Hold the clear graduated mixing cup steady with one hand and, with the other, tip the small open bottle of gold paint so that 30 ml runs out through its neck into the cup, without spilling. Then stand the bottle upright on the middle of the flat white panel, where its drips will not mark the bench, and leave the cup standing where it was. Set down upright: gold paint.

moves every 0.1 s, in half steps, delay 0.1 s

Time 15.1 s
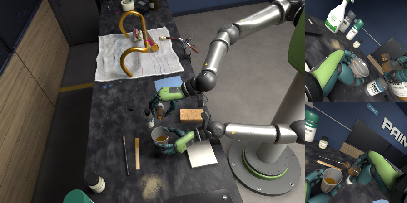C549 R487669382456589487410456508036t515519625i521570625m504570625r487570622l472590609e568641463 L487694368413521545546500589066t515494624i521413625m503414626r488416622l473416609e624692363

R532492497470498495500 L522498488t500510500i500490500m500489500r500486500l500487496
R538494491466498495500 L536496479t500513500i500487500m501486500r500485500l500485495e533512461
R544498487464498495500 L547490473r500488500
R550502481464498495500e495528532 L557482457
R550506479464498495500e499530526 L561476447
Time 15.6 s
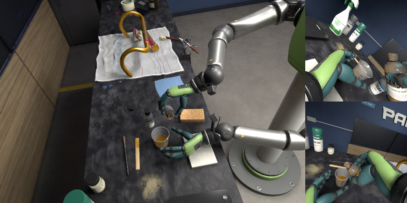C549 R498667378459582460409464518036t515519625i521570625m504570625r487570622l472590609e566647474 L496693363413521545546500589095t515508624i521398625m504399626r488399622l472399604e631695356

R551512475464498493500 L557470435
R551516471464498493500 L550468429
R549520471464498495500 L542466425
R547524469464498495500t501514497i500491499m500495499r500498499 L538466423r499500500e540462429
R541526469464498495500 L534464421
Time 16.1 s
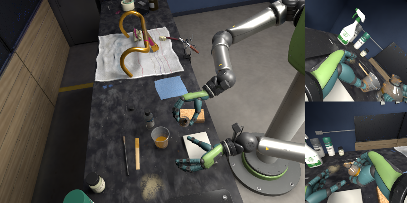C549 R511671370464566434407476527036t515519625i521570625m504570625r487570622l472590609e567658478 L510684344413521545546500589096t515508624i521398625m504398626r488397622l472399604e645692338

R537528471466498495500e518548500 L530466421
R535530473466496495500e520548500 L526470427
R529530475464496495500e524552501 L521474432
R522530480464498495500e526552501 L517478442
R516530486468498495500e526546501 L513482456
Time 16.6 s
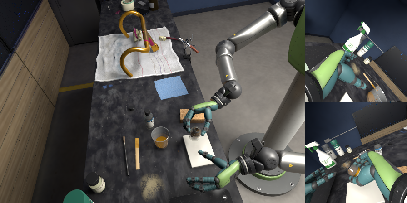C549 R521677362469543415405490530036t516519625i521569626m504570626r487569621l472590609e573672478 L517676324413520545546500589096t515508624i521398625m504398626r487398622l472399604e653681323

R510528490472498497500e524540501 L509490476
R506526492476498497500
R504522496484500498500r500499500
R502522498490500498500
hold
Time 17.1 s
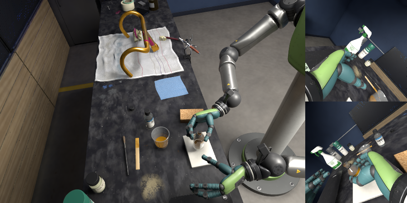C549 R523684359471524408405499530036t516519625i521569626m504570626r487569621l472590609e579682478 L519674320413521545546500589096t515508624i521398625m504398626r487398622l472399604e656677319

R500506500
hold
R500500500
hold
R500504500
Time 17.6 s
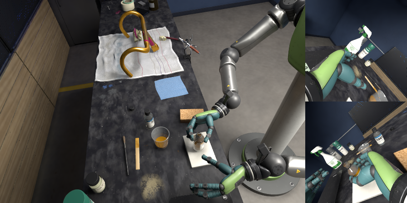C549 R523685359471523407405500530036t516519625i521569626m504570626r487569621l472590609e580683478 L519674320413521545546500589096t515508624i521398625m504398626r487398622l472399604e656677319

R500508500
R500512500
R500512500
R500512500
R500500500t499514497r500499500
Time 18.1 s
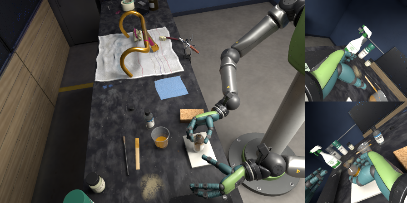C549 R523687359471523407405499530036t516519625i522569626m504570626r487569621l472590609e581684478 L519674320413521545546500589096t515508624i521398625m504398626r487398622l472399604e656677319

hold
hold
hold
R500500500
hold
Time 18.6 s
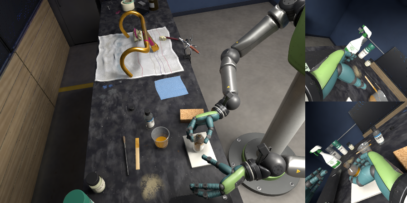C549 R523687359471523407405500530036t516519624i522569626m504570626r487569622l472590609e581685478 L519674320413521545546500589096t515508624i521398625m504398626r487398622l472399604e656677319

Rt499511498i499494498m500497499r500499500
Rt500504500i500498500m500499500r500499500
R500500502t500499500i500501500m500501500r500501500
Rt500499500i500501500m500501500r500502500l500501499
R502500504t500498500i500502500m500502500r500503500l500502499
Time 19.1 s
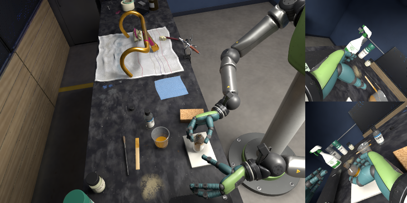C549 R523687359471523407405500530038t516517625i521570626m504571626r487570622l472590609e581685478 L519674320413521545546500589096t515508624i521398625m504398626r487398622l472399604e656677319

Rt500498500i500503500m500503500r500503500l500503499
R502500504t500495500i500507500m500507500r500507500l499507497
R504494510t500490500i500513500m500512500r500512500l499511496
R506488520t500486500i500516500m500515500r500516500l500511495
R509478532t500483500i500518499m500517499r500518500l500510495
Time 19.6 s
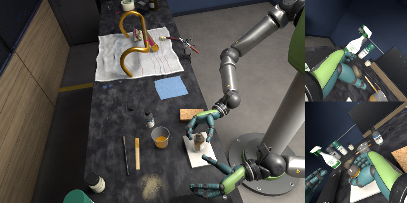C549 R524686361471523407405499530056t515510625i521581626m504581626r487581622l472595607e581685480 L519674320413521545546500589096t515508624i521398625m504398626r487398622l472399604e656677319

R513470540i500513499m500513499r500514500l500507496
R515460552t500495499e485492556
R517452560e483486562
R517450558t500501500e485484558
R513452550e489484550
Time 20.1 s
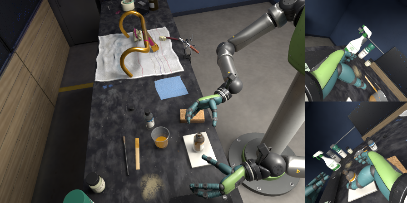C549 R528676375471523407405500530084t516497624i521596625m504596625r487597622l473602604e578684492 L519674320413521545546500589096t515508624i521398625m504398626r487398622l472399604e656677319

R505456536e489484536
R499464526l499502499e489484524
R500478514l499501500
Rl499500500
Rl500498501
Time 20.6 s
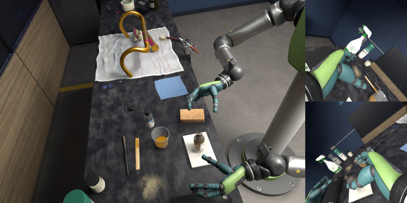C549 R529667383471523407405500530085t515497625i521597625m504596625r487597622l472602603e575680501 L519674320413521545546500589096t515508624i521398625m504398626r487398622l472399604e656677319

Rl500497502
Rl500497502
Rl500497502
hold
hold
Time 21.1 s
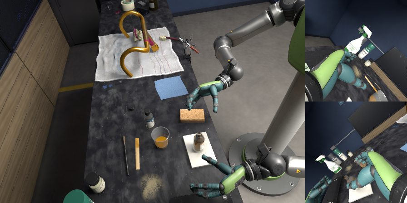C549 R529667383471523407405500530085t515497625i521597625m504596625r487597622l472598606e575680501 L519674320413521545546500589096t515508624i521398625m504398626r487398622l472399604e656677319

hold
hold
hold
hold
hold
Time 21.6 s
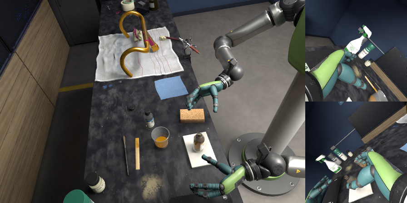C549 R529667383471523407405500530085t515497625i521597625m504596625r487597622l472596606e575680501 L519674320413521545546500589096t515508624i521398625m504398626r487398622l472399604e656677319

hold
hold
hold
hold
hold
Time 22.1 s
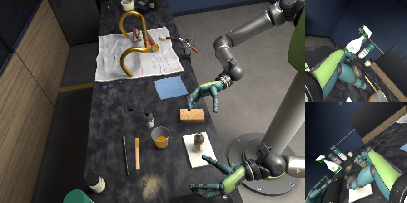C549 R529667383471523407405500530085t515497625i521597625m504596625r487597622l472596606e575680501 L519674320413521545546500589096t515508624i521398625m504398626r487398622l472399604e656677319

done
